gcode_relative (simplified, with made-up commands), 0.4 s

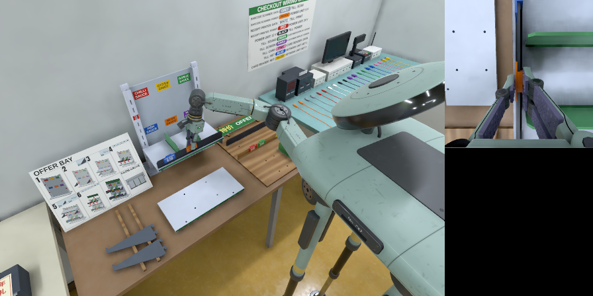R 753 319 189, -5 25 -97, 98 20 0, 10. Base. Camera -163 526 983, 69 -28 -66, -41 -91 -5

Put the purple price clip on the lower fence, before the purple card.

G91 G1 X0.2 Y-0.3 Z19.7 A0.0 B0.0 C0.0 S26.8
